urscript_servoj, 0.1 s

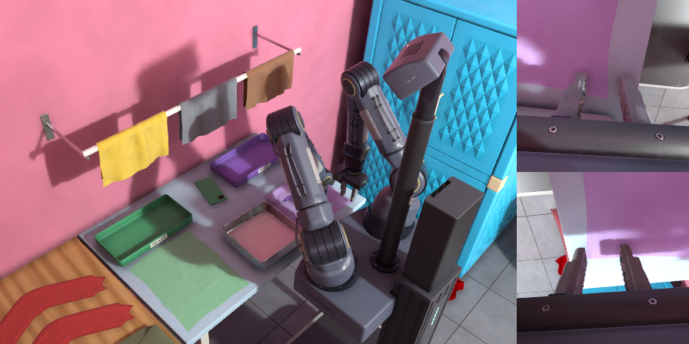R joints -26 46 -47 136 -106 -13 7, 298 -250 30, 1 0 -100, 100 2 1, 36. L joints -33 59 12 117 -58 31 8, 294 -45 29, 2 0 -100, -100 -1 -2, 35. Torso joints 510. Base. Camera -486 996 1351, 54 -53 -65, -69 -72 2
servoj([-0.4551, 0.8096, -0.8227, 2.3802, -1.8520, -0.2214, 0.1151]) # right
rq_move(172) # right
servoj([-0.5681, 1.0233, 0.2090, 2.0477, -1.0180, 0.5416, 0.1366]) # left
rq_move(174) # left
set_torso([0.510])
set_base([0.000, 0.000, 0.0000])

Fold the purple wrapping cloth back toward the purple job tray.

servoj([-0.4718, 0.8301, -0.8514, 2.3764, -1.8826, -0.2552, 0.1474]) # right
servoj([-0.5584, 1.0296, 0.2172, 2.0460, -1.0094, 0.5438, 0.1262]) # left
